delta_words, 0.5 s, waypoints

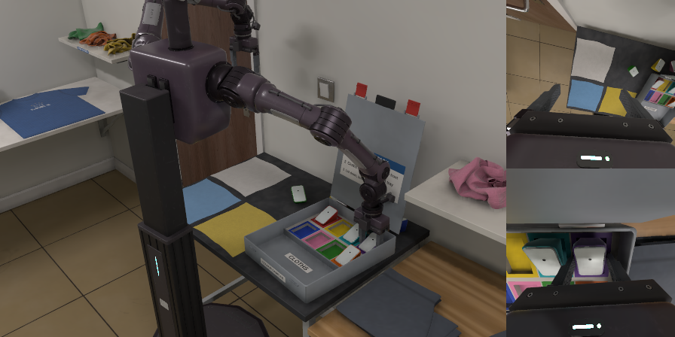R 322 1096 1456, 0 100 0, 64 0 -77, 58. L -72 659 2062, 0 100 0, 73 0 -68, 110. Base. Camera 1137, -3 48 88, 100 6 0

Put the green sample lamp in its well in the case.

R left 4 up 43 away 3 tipaway 0 L right 0 tipaway 0 B500500500
